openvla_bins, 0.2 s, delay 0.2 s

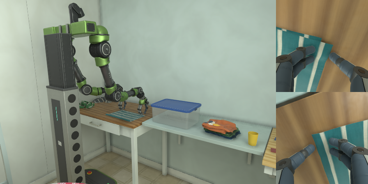R 49 203 1966, -1 98 17, -77 10 -62, 29, tips 0 -24 146, 12 22 147, -12 23 146. L -163 173 2148, 1 99 16, 54 -14 83, 30, tips 0 24 145, 12 -23 147, -12 -23 147. Base. Camera 1400, -2 -98 -20

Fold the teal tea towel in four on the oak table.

128 131 129 128 128 128 60 128 128 128 128 128 128 128 128 128 128 131 129 128 128 128 60 128 128 128 128 128 128 128 128 128 128 128 128
